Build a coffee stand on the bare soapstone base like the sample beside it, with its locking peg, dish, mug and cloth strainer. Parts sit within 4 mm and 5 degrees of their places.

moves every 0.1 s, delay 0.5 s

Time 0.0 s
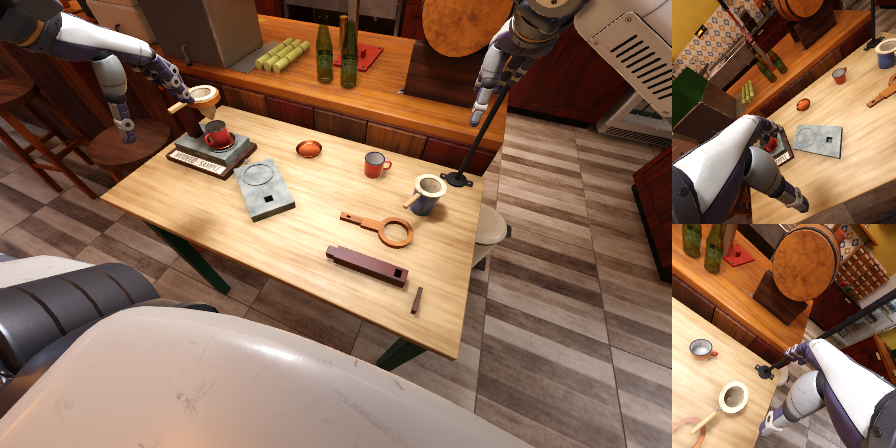C555 R566560354500600500540500592096t515488623i521606624m504606625r487607622l472604602e610543275 L433556338500600500460500408096t515512623i521394624m504394625r487393622l472396602e372561279

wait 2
Ri501500500r500489501l500498501
Ri502500500m501500500r500458494l502476507
Rm502500500r502436467l506446496
Rm502500500r503448447l507438468
Ri501500500r502475456l504461454
Rr501496478l502488462
Rl500501483
Rt500501500i500499500m500499500r500501495l501500494
R498503497t500512501i500485501m500488500
R494508493501500501500i500485501
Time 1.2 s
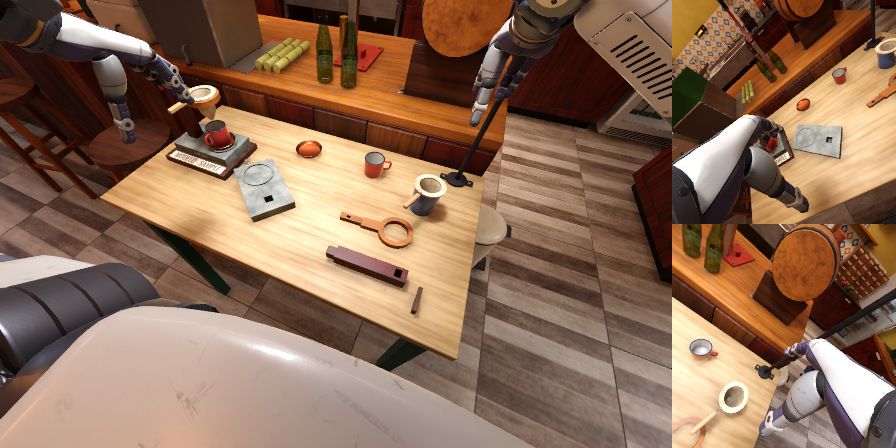C555 R566560354500600500540500592096t515488623i523606624m506606625r490540581l478542588e610543275 L433556338500600500460500408096t515512623i521394624m504394625r487393622l472396602e372561279

R487518486501500503500t500514501i500487500m500488500
R479528478502500505500t500512500i500489500m500488500
R472537471502500506500t500513500i500488500m500488500
R470541467502499507500t500512500i500495500m500488500
R468543466503499507500t500505500i500495500m500495500
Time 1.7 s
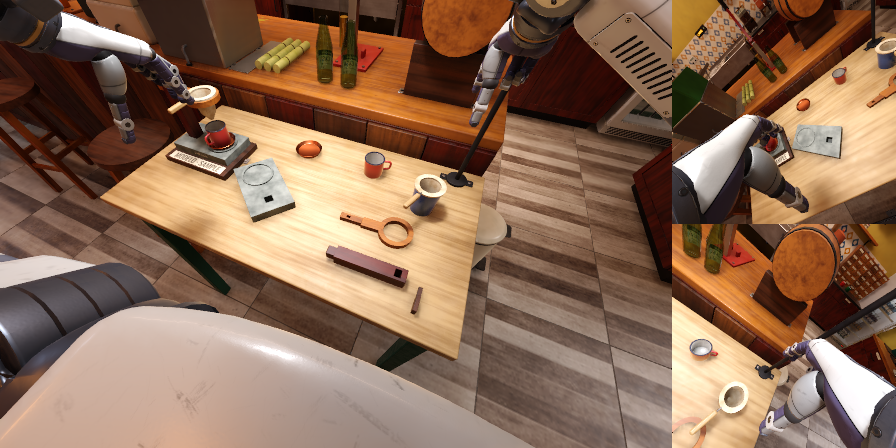C555 R566561353500600500540500592089t515494624i524597626m506600625r490540567l479539560e610544275 L433556338500600500460500408096t515512623i521394624m504394625r487393622l472396602e372561279

R468543465503500507500t500503500m500495500e503529493
R468543465502500507500t500503500i500496500r500500499
R467544465502499507500t501517498i499491499m500491498r500500497l500501498
R467544466503499507500t500506499i500496499m500496499r500500499l500501500
R467544465503500507500t500497500i500502500m500501500l500500501
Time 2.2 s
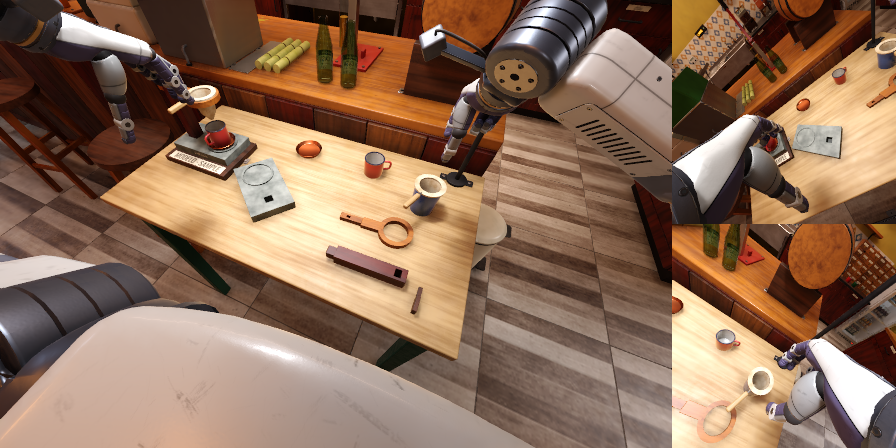C555 R553578340490599505540500592054t515513624i524581625m506582625r490540567l479539560e614559271 L433556338500600500460500408096t515512623i521394624m504394625r487393622l472396602e372561279

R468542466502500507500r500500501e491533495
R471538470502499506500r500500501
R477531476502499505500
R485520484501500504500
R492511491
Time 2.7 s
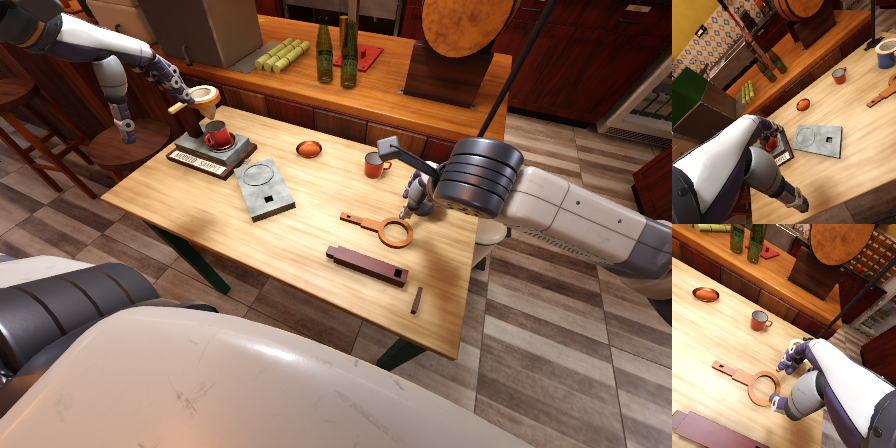C555 R535601322478597510539499592035t516523623i523573625m506574624r490540565l479540559e612577268 L433556338500600500460500408096t515512623i521394624m504394625r487393622l472396602e372561279

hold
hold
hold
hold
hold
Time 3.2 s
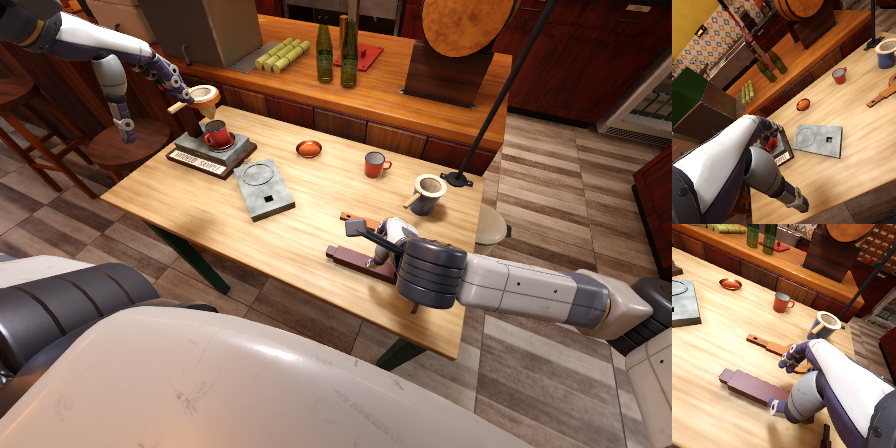C555 R522617309469594513539500592048t515515624i523578625m506578625r490540566l479539560e608589265 L433556338500600500460500408096t515512623i521394624m504394625r487393622l472396602e372561279

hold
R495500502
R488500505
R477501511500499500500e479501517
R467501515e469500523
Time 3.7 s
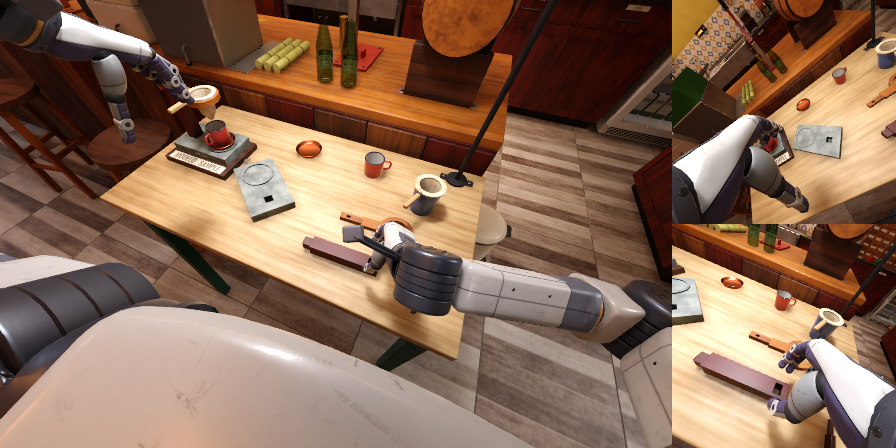C555 R522617309469594513539500592048t515515624i523578625m506578625r490540566l479539560e608589265 L433556338500600500460500408096t515512623i521394624m504394625r487393622l472396602e372561279

R463500517e465501523
R464500516e466501520
R473500512500499500500
R483499507
R493499503
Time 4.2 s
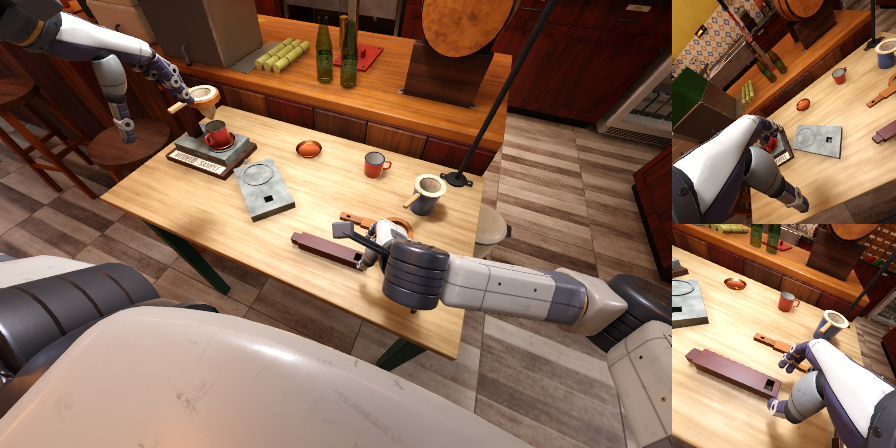C555 R513617313468594513538500592048t515515624i523578625m506578625r490540566l479539560e599589272 L433556338500600500460500408096t515512623i521394624m504394625r487393622l472396602e372561279

R498500501
hold
hold
R500507500
R500515500
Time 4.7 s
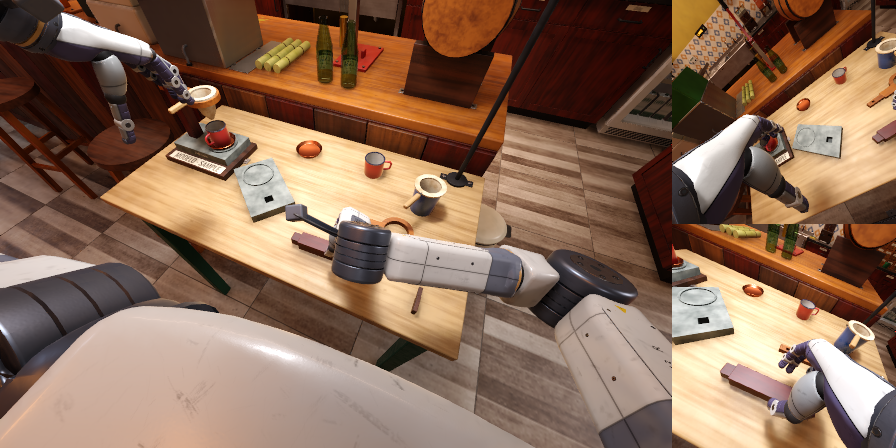C555 R501617318469594512537500593048t515515624i523578625m506578625r490540566l479539560e588589279 L433556338500600500460500408096t515512623i521394624m504394625r487393622l472396602e372561279

R500522500501501501500
R500524501
R500522500e501507495
R499516500
R499509500
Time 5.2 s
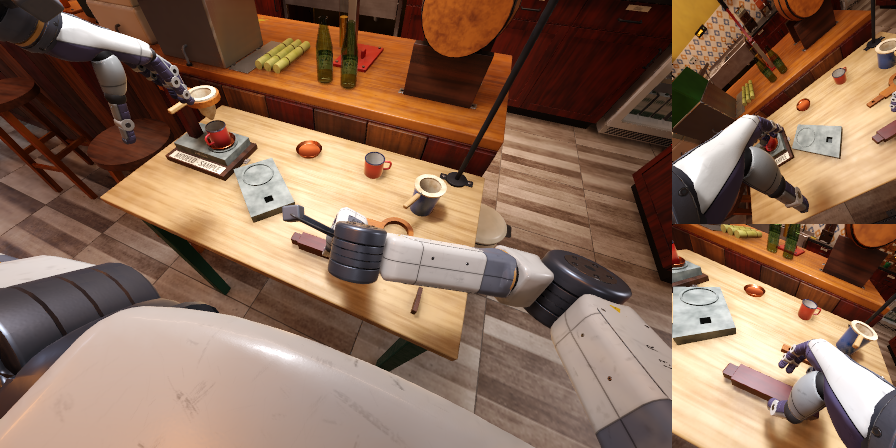C555 R501621318468594513537500593048t515515624i523578625m506578625r490540566l479539560e588591278 L433556338500600500460500408096t515512623i521394624m504394625r487393622l472396602e372561279

R500504500
hold
hold
Rt500506500i500495500m500495500
hold
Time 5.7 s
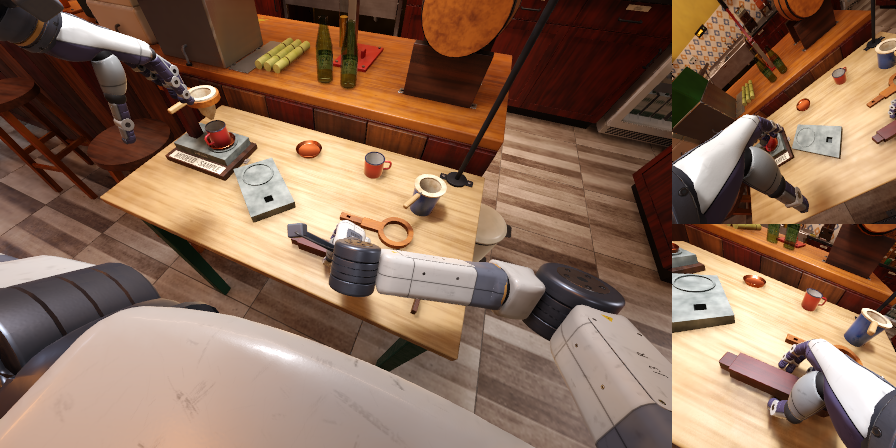C555 R500630318468594513538500593048t515515624i523578625m506578625r490540566l479539560e588595275 L433556338500600500460500408096t515512623i521394624m504394625r487393622l472396602e372561279

Rt500506500
Rt500504500i500495500m500495500
Rt500504500
Ri500495500m500496500
Rt500504500i500495500m500495500
Rt500504500i500495500
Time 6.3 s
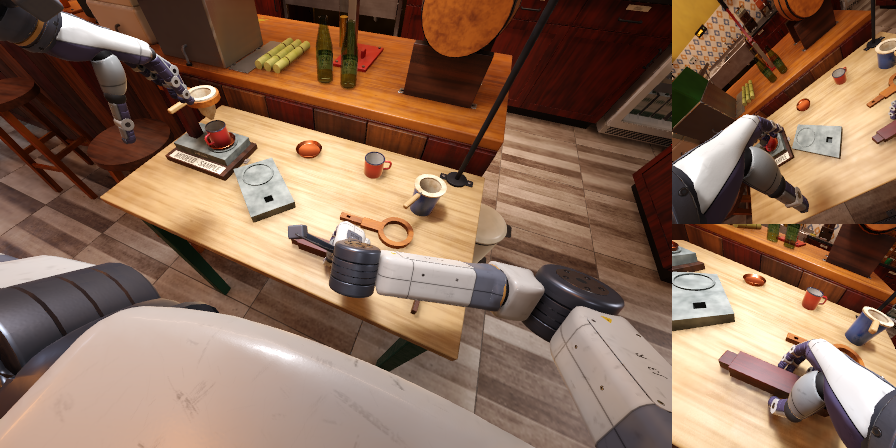C555 R500630318468594514538500593039t515520624i523574625m506574625r490540566l479539560e588595275 L433556338500600500460500408096t515512623i521394624m504394625r487393622l472396602e372561279

Rt500501500i500499500m501500500
Rt500509498i500497499m500497499r500500499l500500498
Rt501518495i499493498m500493497r500500497
Rt502523493i499489497m499490496l501500497
Rr500500497l501501497
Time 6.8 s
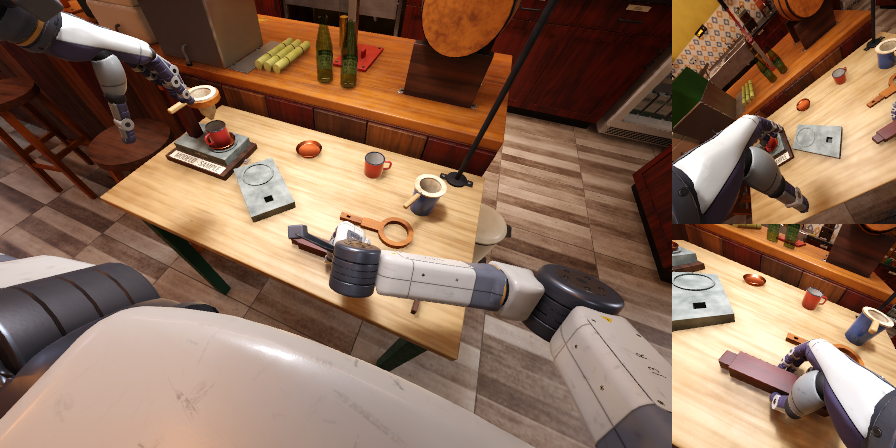C555 R500630318468594514538500593030t515524625i523568626m506569625r490540566l479539560e588595275 L433556338500600500460500408096t515512623i521394624m504394625r487393622l472396602e372561279

Rt502522493i499488497m500489496r500500497
Rr500500497l501501498
Rr500500497l500500498
Rr500500497l500500498
R500498500
R500492500r500501497l500501498
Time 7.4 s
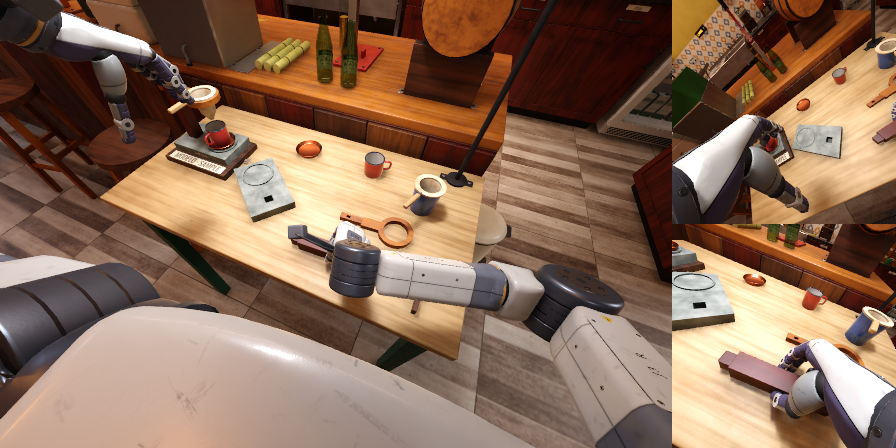C555 R500630318468594514538500593027t515526624i524568625m506568625r490540563l479540556e588595275 L433556338500600500460500408096t515512623i521394624m504394625r487393622l472396602e372561279

R499484501500499499500
R496471504499494496500
R491460508497488492500t503522493r500501499l500501498e492469521
R486462512497481488500e487461525
R481472515497475484500e484457525
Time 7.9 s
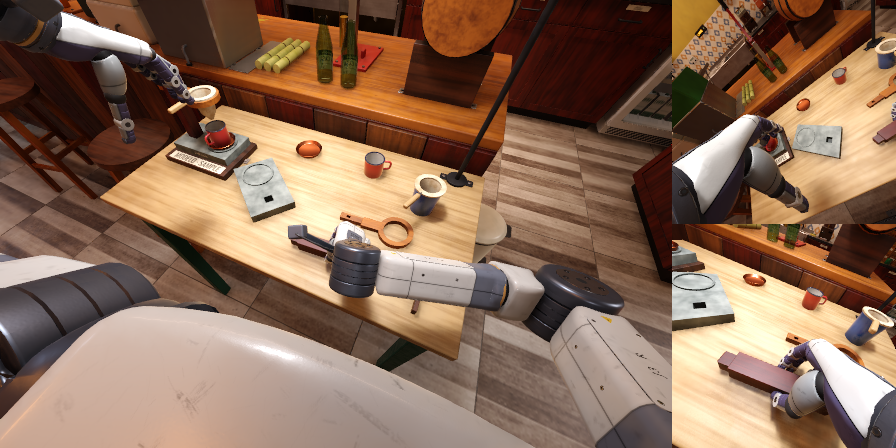C555 R500630318468594513538500592027t515526624i524567625m507568625r490540559l479540554e588595275 L433556338500600500460500408096t515512623i521394624m504394625r487393622l472396602e372561279

R480482516498472482500m499489496r499501499e482456522
R480487516500472482500e480459518
R480491515503472482500
R480492515505472482500
R480493514507471483500
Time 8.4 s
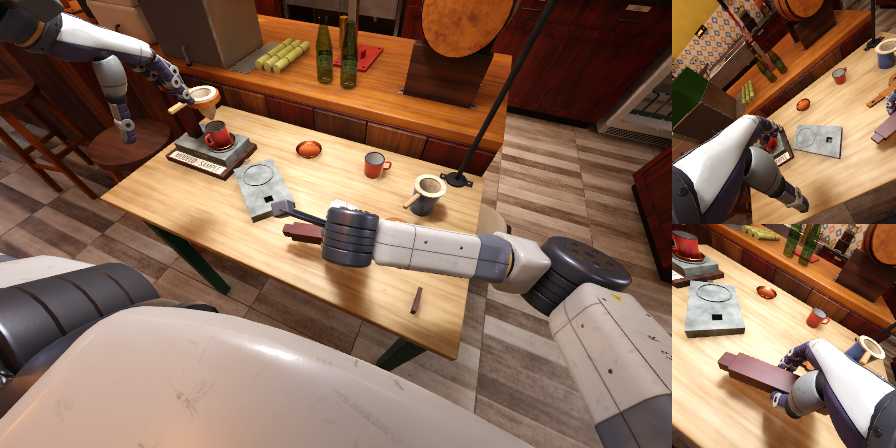C555 R496614322479598504517499598027t515526624i524567625m507568625r490542557l478542551e583579285 L433556338500600500460500408096t515512623i521394624m504394625r487393622l472396602e372561279

R480493514508472484500
R481493513510472484500
R482493513511472485500
R483494512513472487500e492500501
R483494512514472489500e497512499
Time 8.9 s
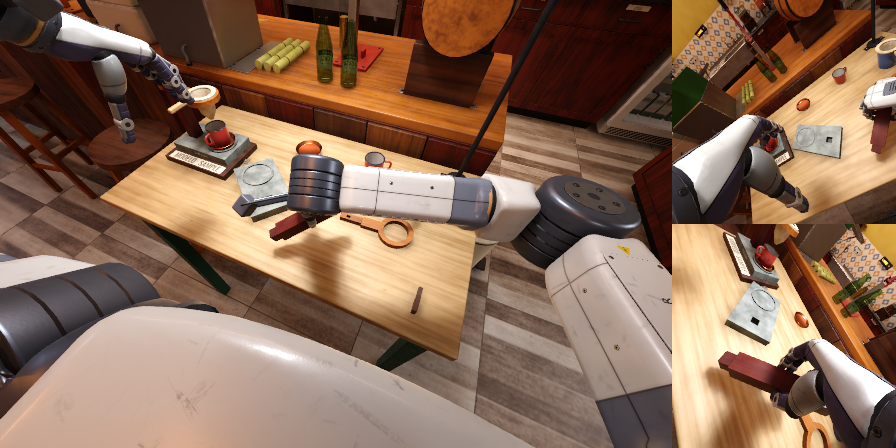C555 R487608330512599505466499594027t516526624i524568625m507568625r490542556l478542551e572562293 L433556338500600500460500408096t515512623i521394624m504394625r487393622l472396602e372561279

R483495512515471490500e501519498
R484495512516471491500e502511499
R485496512517472493500e506513498
R485494513518472495500e510512497
R486495513519471497500e513518495
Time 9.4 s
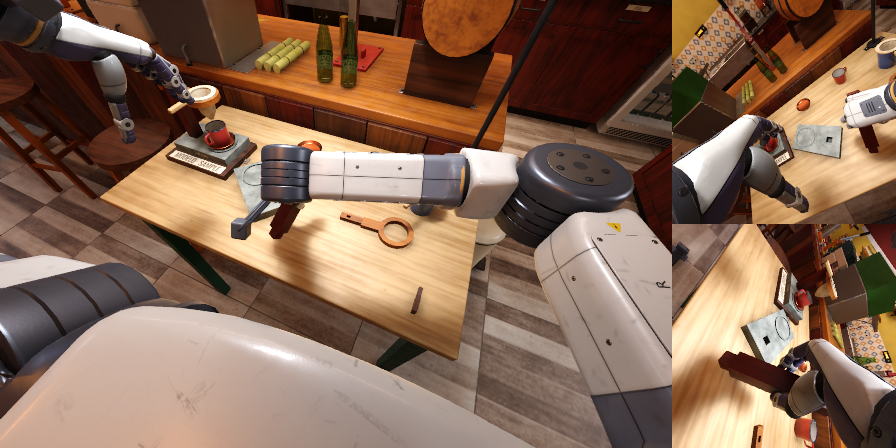C555 R478605338528589535424499564027t516526624i524568625m507568625r490542556l478542551e565558294 L433556338500600500460500408096t515512623i521394624m504394625r487393622l472396602e372561279

R487496513519472499500
R487497514518472501500e514507496
R487498514518472502500e510507497
R488500514517473504500e506501499
R489501512514477505500e500485503
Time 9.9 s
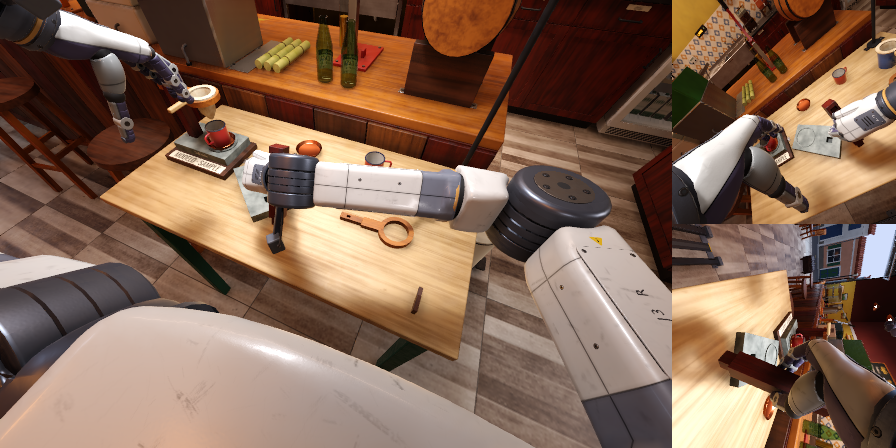C555 R468601347507567574401498511027t516526624i524568625m507568625r490542556l478542551e568566293 L433556338500600500460500408096t515512623i521394624m504394625r487393622l472396602e372561279

R493503510510484505500e497478504
R496506505506491503500e495485503
R498505502502496501500e495493502
hold
hold
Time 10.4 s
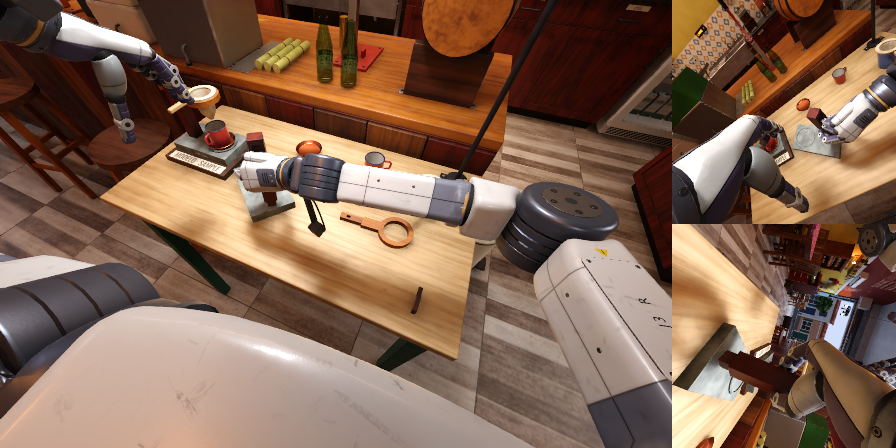C555 R460599354470543585406498467027t516526624i524568626m507568625r490542556l478542551e572566292 L433556338500600500460500408096t515512623i521394624m504394625r487393622l472396602e372561279

Ri498487496r500501500
hold
R499501499500499498500
R499504499501499497500
R499505500
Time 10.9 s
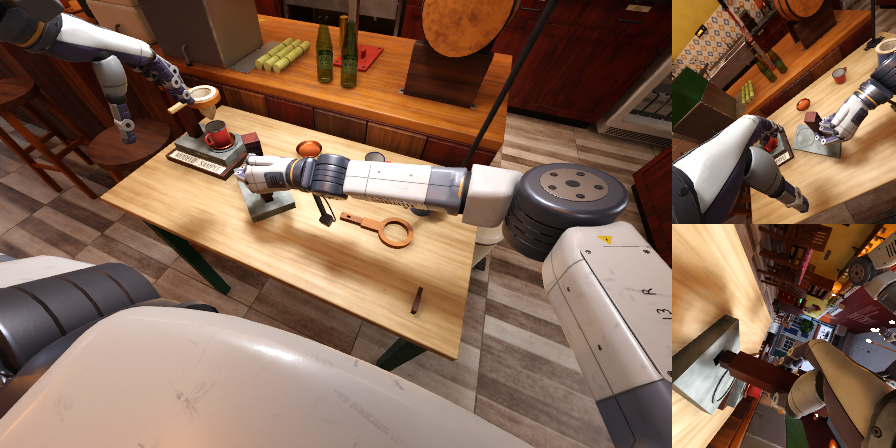C555 R458601357458535584410498456027t516526624i524568625m507568625r490542556l478542551e570562293 L433556338500600500460500408096t515512623i521394624m504394625r487393622l472396602e372561279

R500505500500500499500
R500504500
R500505500
R500505499
R501505500
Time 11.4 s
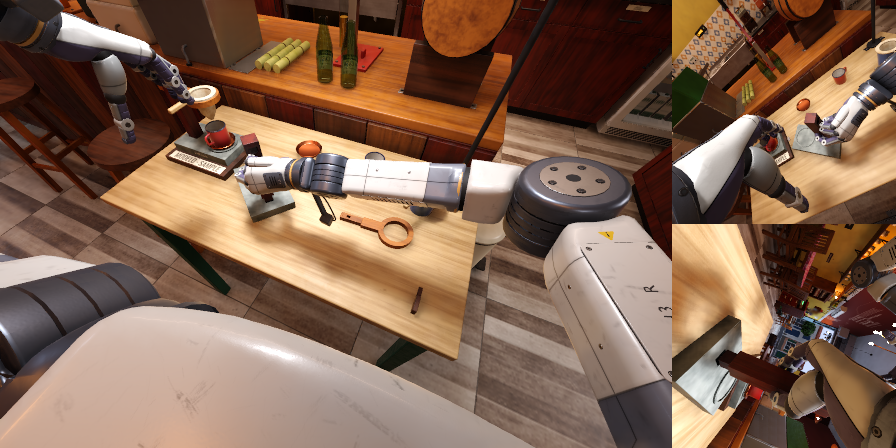C555 R458603356458536584411501455026t516526624i524567625m507568625r490543556l478542551e569560293 L433556338500600500460500408096t515512623i521394624m504394625r487393622l472396602e372561279

R501505500
R500506500
R500506499
R500506499
R500504500
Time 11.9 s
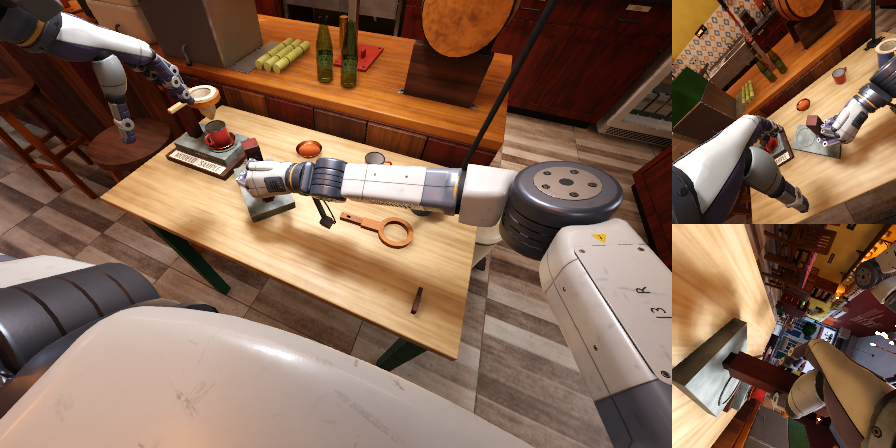C555 R458605356459536584411501455026t516526624i524567625m507568625r490543556l478542551e569562293 L433556338500600500460500408096t515512623i521394624m504394625r487393622l472396602e372561279

hold
hold
Rt501516496i499491498m500493498
Rt500505499i500498499m500498499
Rt500499500i500501500m500501500
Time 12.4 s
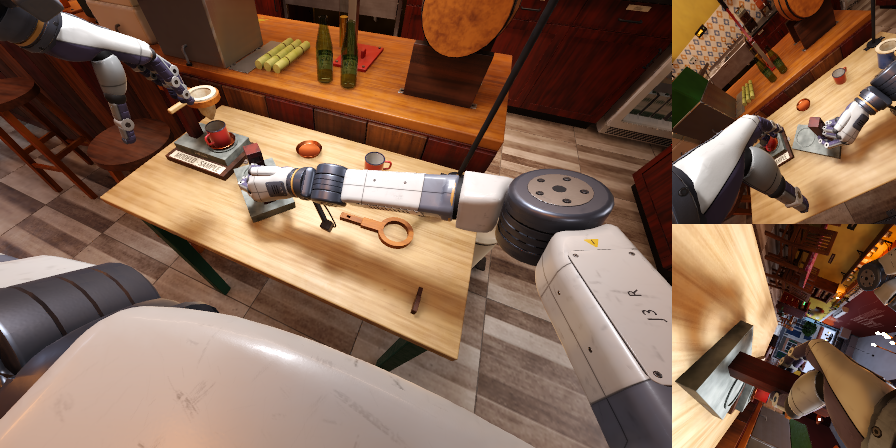C555 R458608356459536584411501455027t516526624i524567625m506567625r490543556l478542551e569564293 L433556338500600500460500408096t515512623i521394624m504394625r487393622l472396602e372561279

Rt500497500i500504500m500503500
Rt500495500i500506500m500505500
R501500499t500491500i500509500m500509500r500500503l500499501
R503495495t500493500m500507500r500499504l501498505
R506489491t500496500i500503500r500498507l500498504
R514480483499502500500r500499504l501499506
R524474476497506499500r500500503e535522487
R536472474494510498500r500500502l501500504e540527482
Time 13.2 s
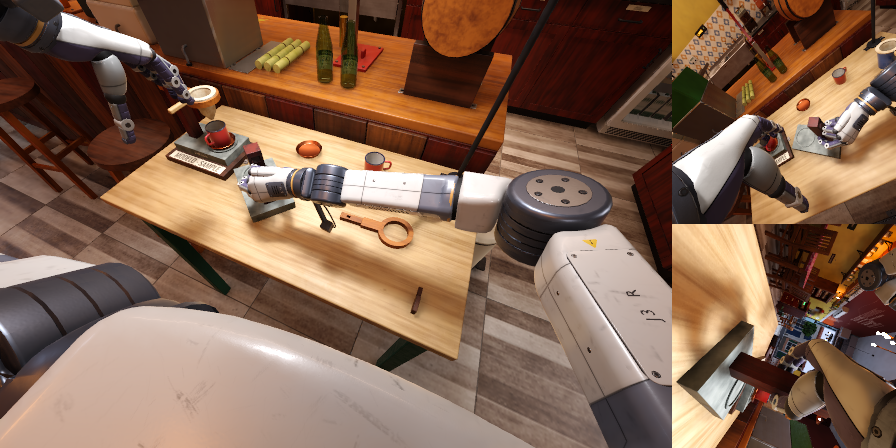C555 R458608356459536584411501455039t515520624i524574625m507573625r490543556l478542551e569564293 L433556338500600500460500408096t515512623i521394624m504394625r487393622l472396602e372561279

R546473475492514497500r500500502l500500502
R552477478490517497500
R554481482489519497500r500499501
R556484484488521497500r500499501
R557486485487521498500
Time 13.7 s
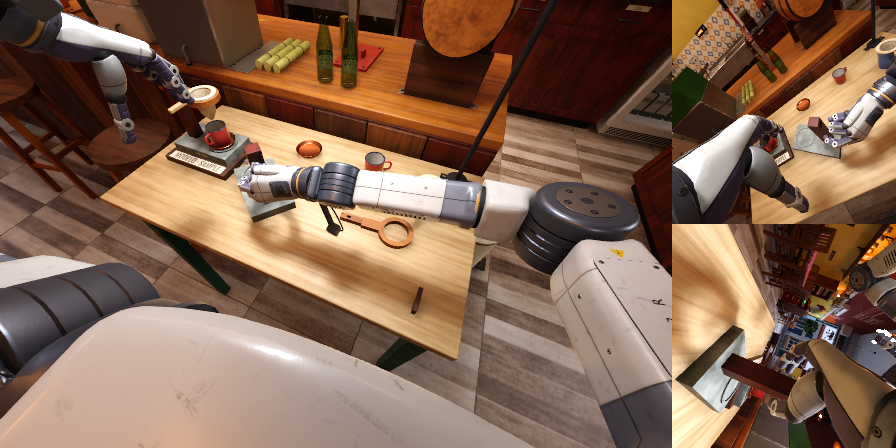C555 R466599348464539585408500460046t515516624i524577625m507577625r490542563l479540557e583572287 L433556338500600500460500408096t515512623i521394624m504394625r487393622l472396602e372561279

R557487486487521500500r500499501
R558487487487522501500
R557488487487522501500
R557488487487521502500
R557487488487521503500
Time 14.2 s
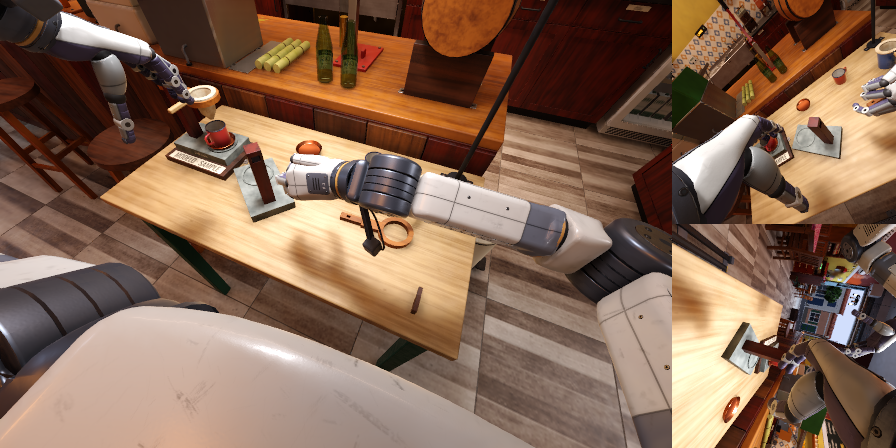C555 R498589336497558581400501495046t515516624i524577625m507577625r490541565l478539559e601573278 L433556338500600500460500408096t515512623i521394624m504394625r487393622l472396602e372561279

R558487488488521504500
R559487488488522505500e529484470
R559488488489522506500e528485467
R559487488489521507500
R559487487489521508500
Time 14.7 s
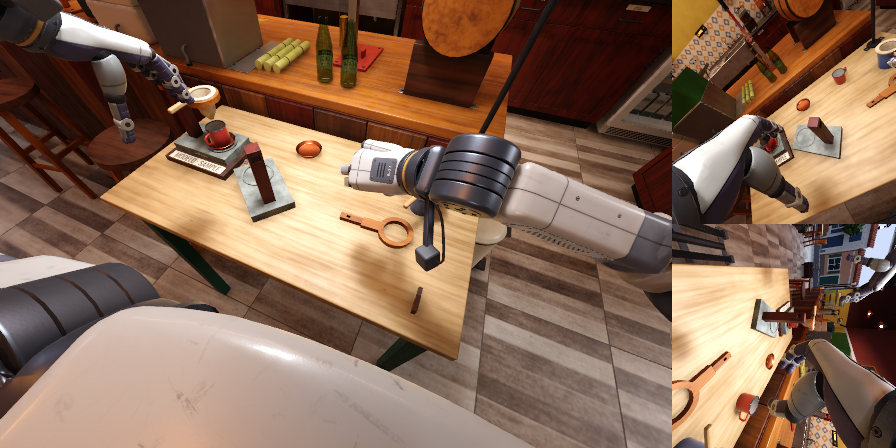C555 R530583328522575562406500533046t515516624i524577625m507577625r490540566l478540559e617567267 L433556338500600500460500408096t515512623i521394624m504394625r487393622l472396602e372561279

R560487487490521508500
R560488488491521509500
R560488488492521509500
R560488487493522510500
R560488487494521510500
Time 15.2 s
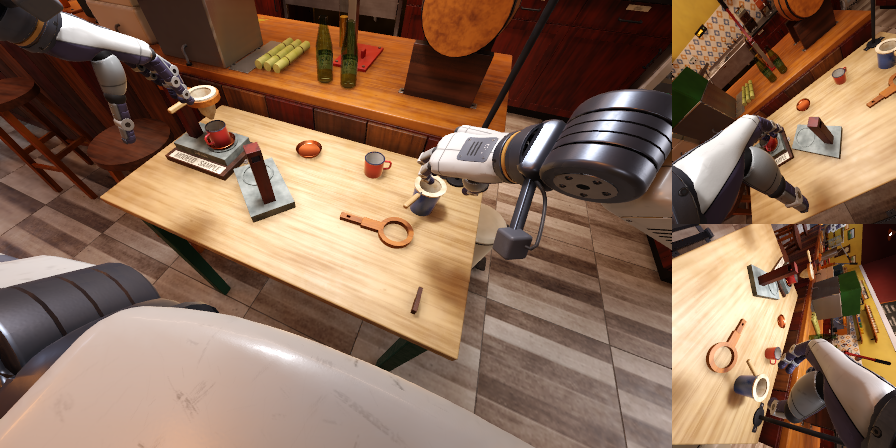C555 R561576320531588535425500566046t515516624i524577625m507577625r490540566l478540559e631561249 L433556338500600500460500408096t515512623i521394624m504394625r487393622l472396602e372561279

R560489487495521511500e508492462
R561489487495521511500e507492462
R560488486496520511500
R556489487498519511500
R550491488499517510500
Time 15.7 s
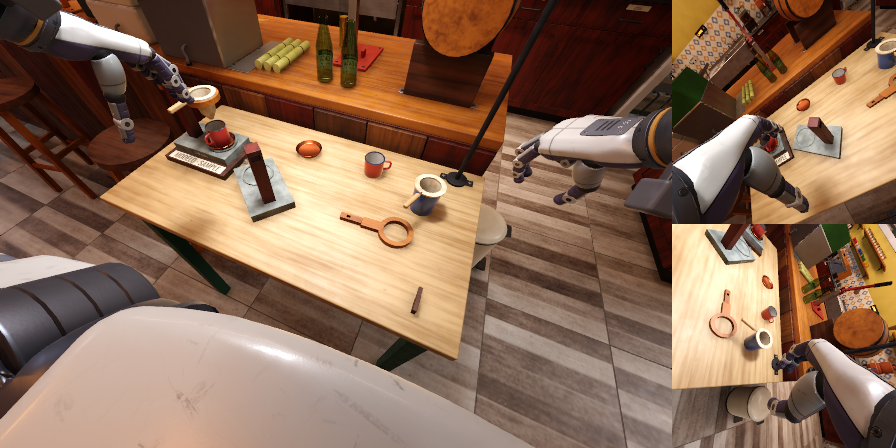C555 R590571313524596513453500588046t515516624i524577625m507577625r490540566l478540559e639558227 L433556338500600500460500408096t515512623i521394624m504394625r487393622l472396602e372561279

R536493492499512507500
R523496495499508504500
R510498498
hold
hold
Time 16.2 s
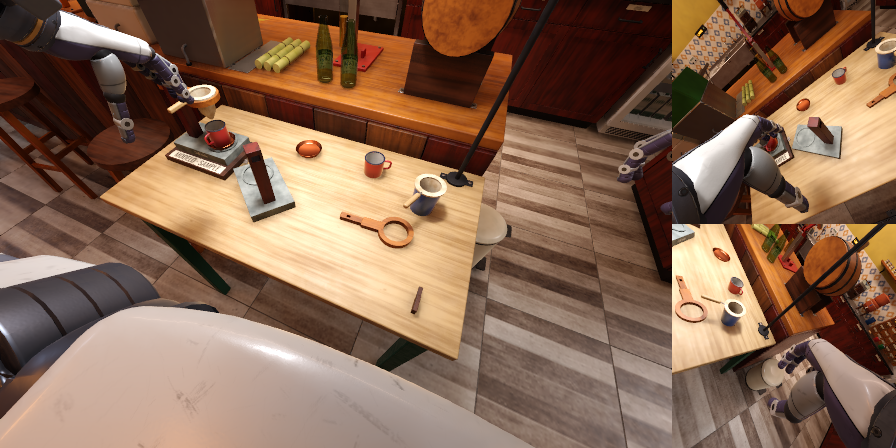C555 R623564305504600501490500600046t515516624i524577625m507577625r490540566l478540559e641555210 L433556338500600500460500408096t515512623i521394624m504394625r487393622l472396602e372561280

hold
R500497500e500496499 L500497500e500497499
R500493500e500491499 L500493500e500492499
R500488500e500486499 L500488500e500487499
R500483500e500483500 L500483500e500483500
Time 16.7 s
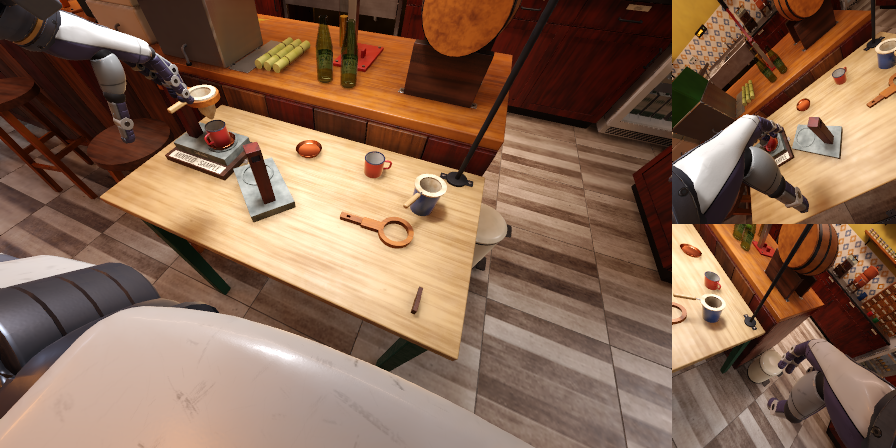C555 R629563303500600500498500600046t515516624i524577625m507577625r490540566l478540559e641554208 L433556338500600500460500408096t515512623i521394624m504394625r487393622l472396602e372561279

R500478500e500478500 L500478500e500478500
R500474500e500476501 L500474500e500475501
R500470500e500475503 L500470500e501473503
R500471500e500475502 L500472500e501474503
R500477500e500476500 L500477500e500477500
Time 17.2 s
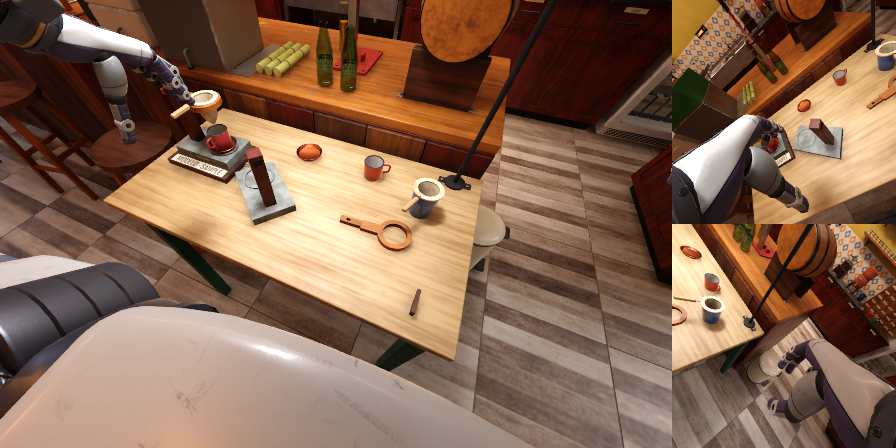C555 R629564303500600500497500600046t515516624i524577625m507577625r490540566l478540559e641556208 L433556338500600500460500408096t515512623i521394624m504394625r487393622l472396602e372563279

R500478500e500477500 L500477500e500477500
R500477500e500477500 L500477500e500477500
R500477500e500477500 L500477500e500477500
R500478500e500477499 L500478500e500477499
R500478500e500477499 L500478500e500477499
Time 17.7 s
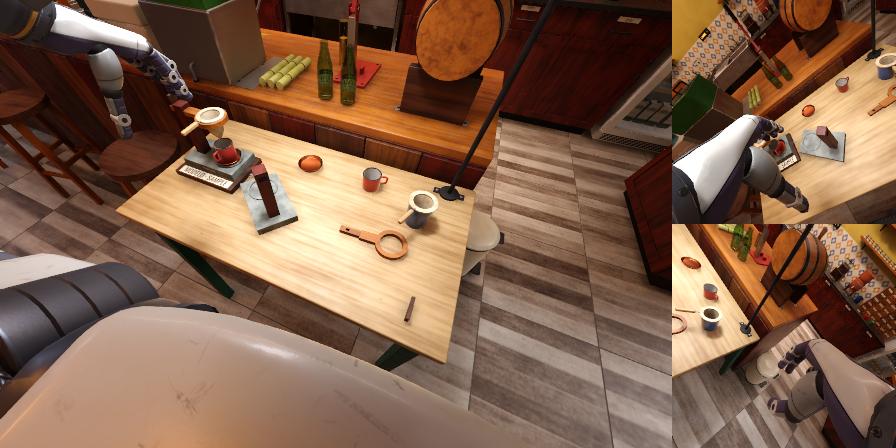C555 R629562303500600500497500600046t515516624i524577625m507577625r490540566l478540559e641555209 L433555338500600500460500408096t515512623i521394624m504394625r487393622l472396602e372562280

R500478500e500477499 L500478500e500478499
R500477500e500477500 L500476500e500477500
R500476500e500477500 L500476500e500476501
R500480500e500480500 L500481500e500480500
R500482500e500482500 L500483500e500483500
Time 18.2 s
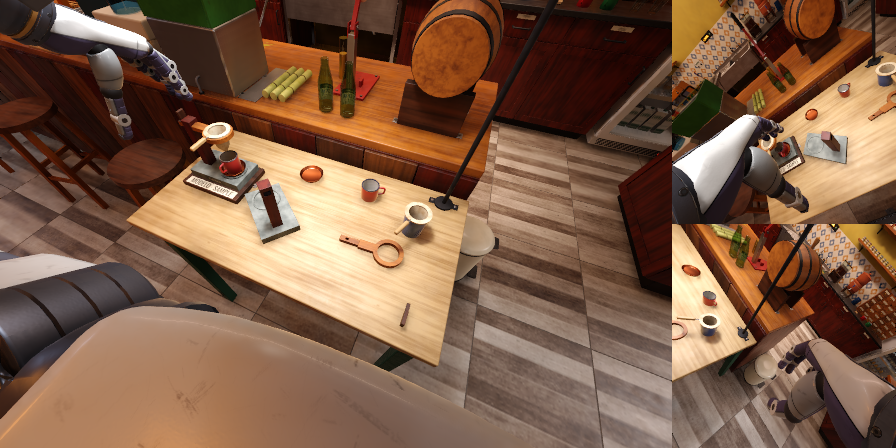C555 R629562303500600500497500600046t515516624i524577625m507577625r490540566l478540559e641554209 L433555338500600500460500408096t515512623i521394624m504394625r487393622l472396602e372560280

R500483500e500482500 L500482500e500482500
R500482500e500483500 L500482500e500482500
R500483500e500483500 L500483500e500483500
R500482500e500482500 L500482500e500482500
R500482500e500482500 L500482500e500482500
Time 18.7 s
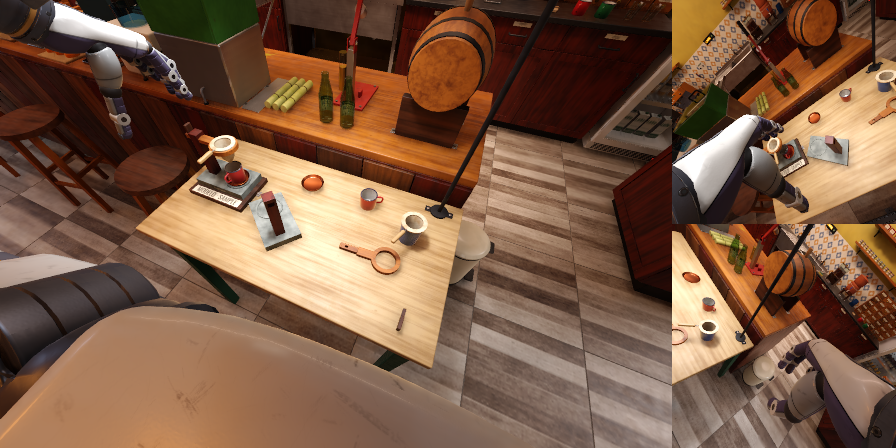C555 R629561303500600500497500600046t515516624i524577625m507577625r490540566l478540559e641553209 L433554338500600500460500408096t515512623i521394624m504394625r487393622l472396602e372560280

R500484500e500483499 L500484500e500483499
R500489500e500483497 L500489500e499485495
R500494500 L500494500
hold
R500500500
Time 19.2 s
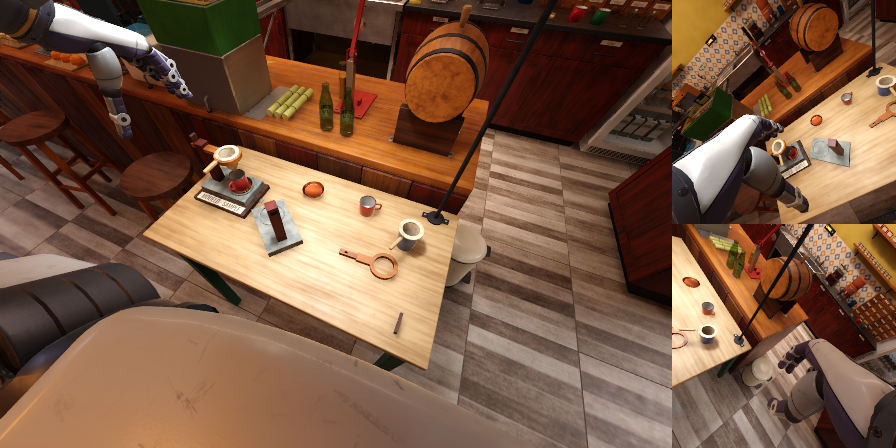C555 R628561303500600500497500600046t515516624i524577625m507577625r490540566l478540559e641553209 L433554338500600500460500408096t515512623i521394624m504394625r487393622l472396602e372560280

hold
hold
hold
B500504495
B500513481
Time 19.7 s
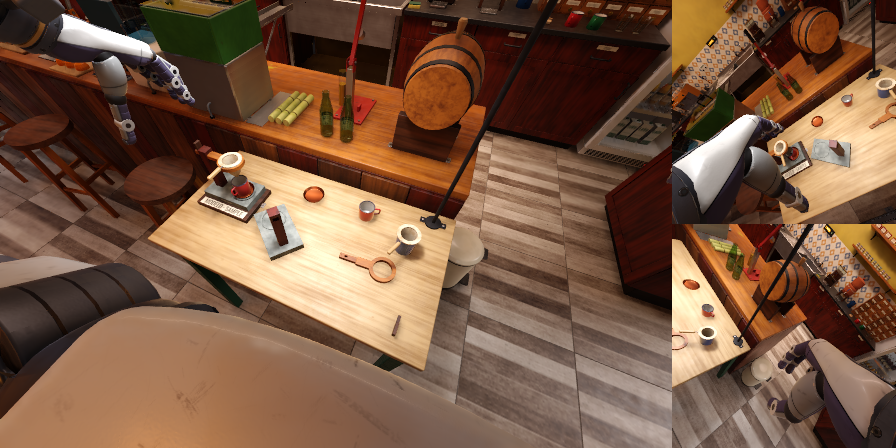C555 R629563303500600500497500600046t515516624i524577625m507577625r490540566l478540559e641554208 L433556338500600500460500408096t515512623i521394624m504394625r487393622l472396602e372561279

B500526463
B500538448
B499545440
B496547436
B494544439
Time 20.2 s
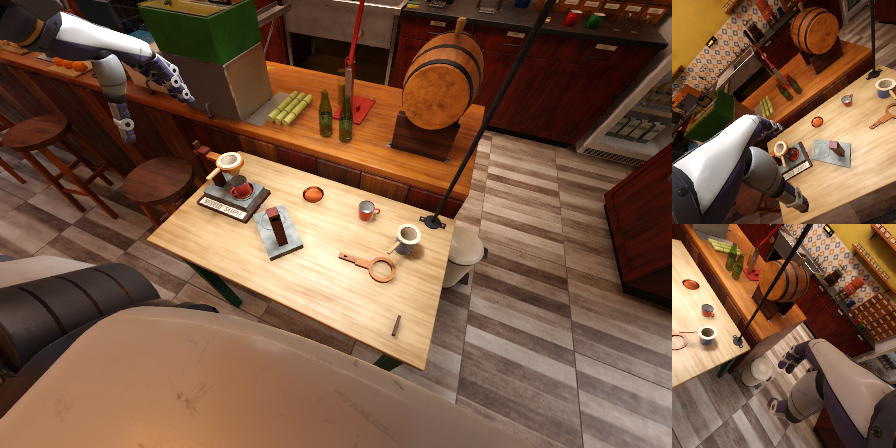C554 R628564304500600500497500600046t515516624i524577625m507577625r490540566l478540559e640554209 L433556338500600500460500408096t515512623i521394624m504394625r487393622l472396602e371561280

B494537448
B494525464
B496512482
hold
hold
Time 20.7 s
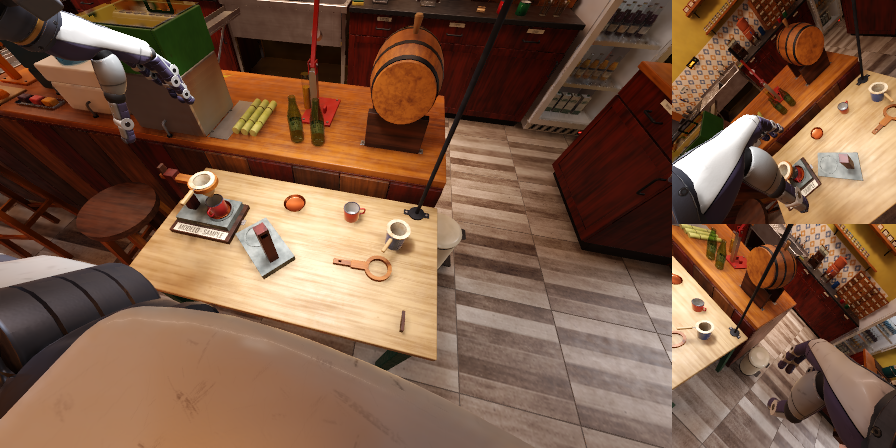C555 R629563303500600500497500600046t515516624i524577625m507577625r490540566l478540559e642554208 L433556338500600500460500408096t515512623i521394624m504394625r487393622l472396602e373561279

hold
hold
hold
hold
hold
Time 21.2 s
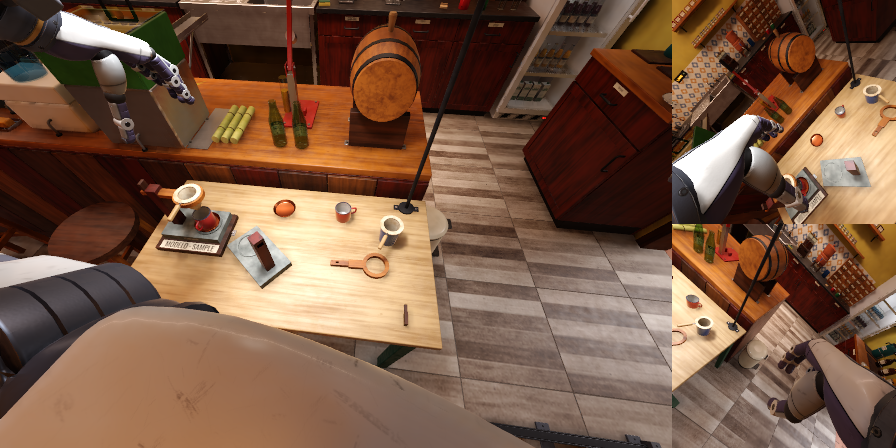C555 R629563303500600500497500600046t515516624i524577625m507577625r490540566l478540559e641554208 L433556338500600500460500408096t515512623i521394624m504394625r487393622l472396602e372561279

L501500501
L502500502
L501501503
L500501504500501499500e501504503
L499502505e502505504
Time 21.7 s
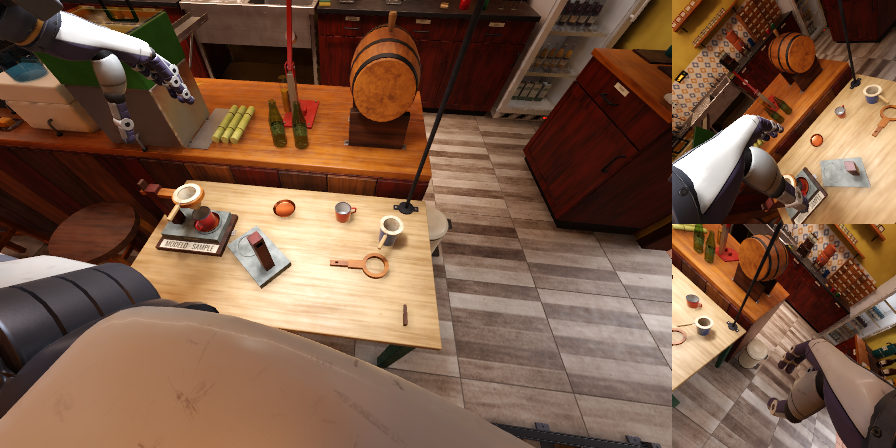C555 R629563303500600500497500600046t515516624i524577625m507577625r490540566l478540559e641554208 L433556338500600500460500408096t515512623i521394624m504394625r487393622l472396602e372561279

L500502506501501499500e503505505
L501502508e502505505
L502502509501501499500e502505505
L502502509501501499500e503504506
R500500500 L502502510501501499500e503504506
